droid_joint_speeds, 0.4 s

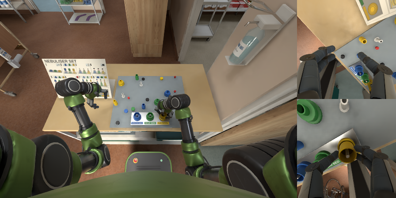R joints -12 -9 125 30 -91 133, 401 -100 895, -2 -4 -100, -40 -91 4, 34, tips 0 -25 145, 12 26 147, -12 26 146. L joints 21 3 131 36 -107 139, 445 293 998, 0 0 -100, 77 -64 0, 56, tips 0 37 145, 12 -36 147, -12 -36 147. Torso joints 643. Base. Head 0 60. Camera 99 1 1632, 50 0 -87, 0 -100 0

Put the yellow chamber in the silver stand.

[0.00, -0.02, -0.06, 0.00, 0.07, -0.04, 0.85, 0.000, 0.000, 0.000, 0.000, 0.000, 0.000, 0.000, 0.000, 0.000, 0.00, 0.00, 0.00, 0.00, 0.00, 0.00, 0.56, 0.000, 0.000, 0.000, 0.000, 0.000, 0.000, 0.000, 0.000, 0.000, 0.000, 0.000, 0.000, 0.000, 0.00, 0.00]
